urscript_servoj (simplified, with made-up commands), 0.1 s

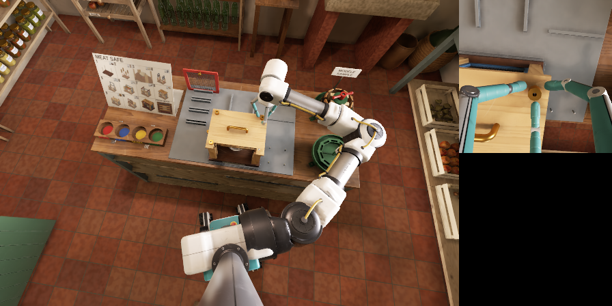R joints 83 59 -74 118 90 -100 -167, 517 -279 215, -1 -1 -100, -71 -71 1, 33, tips 0 -23 200, 20 12 200, -20 11 200. Torso joints 384. Base. Camera 49 -21 1083, 35 -7 -93, -21 -98 0
servoj([1.4426, 1.0383, -1.2886, 2.0644, 1.5728, -1.7510, -2.9107])
rq_move(207)
set_thumb([0.000, -0.023, 0.200])
set_index([0.020, 0.012, 0.200])
set_middle([-0.020, 0.011, 0.200])
set_torso([0.384])
set_base([0.000, 0.000, 0.0000])

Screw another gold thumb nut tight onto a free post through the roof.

servoj([1.4436, 1.0379, -1.2878, 2.0658, 1.5749, -1.7520, -2.9048])
rq_move(217)
set_thumb([0.000, -0.019, 0.200])
set_index([0.016, 0.009, 0.200])
set_middle([-0.016, 0.010, 0.200])
set_base([0.000, 0.000, 0.0001])
